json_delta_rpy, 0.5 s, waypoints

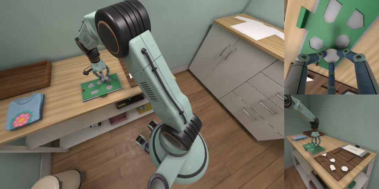R 536 4 68, -1 0 -100, 92 -40 -1, 33, tips 0 -23 146, 22 12 146, -23 13 146. Base. Camera 22 160 592, 35 -38 -86, -74 -67 0

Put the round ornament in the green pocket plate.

{"arm": {"position": {"x": 32.8, "y": 35.3, "z": -26.0}, "rotation": {"roll": 0.2, "pitch": -0.5, "yaw": 0.1}, "grip": 0.13, "thumb": {"thumb_x": 0.0, "thumb_y": 5.0, "thumb_z": -1.8}, "index": {"index_x": -7.9, "index_y": -4.0, "index_z": -3.0}, "middle": {"middle_x": 9.0, "middle_y": -5.0, "middle_z": -3.0}}}
